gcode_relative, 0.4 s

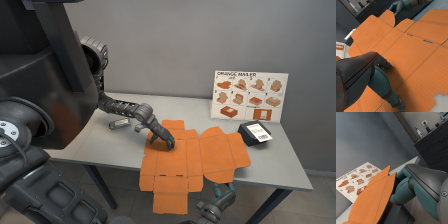R 609 -59 889, 0 98 -21, 98 4 19, 11, tips 15 34 124, 21 60 126, 4 60 125, -12 60 122. L 321 125 874, -11 2 -99, -97 21 11, 96, tips 15 10 124, 21 -100 126, 3 -104 125, -13 -104 122. Base. Camera 412 -437 1607, -6 75 -66, 100 6 -2

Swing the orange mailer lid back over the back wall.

T1 G91 G1 X-16.0 Y17.3 Z36.0 A-0.9 B-13.6 C8.4 S10.7
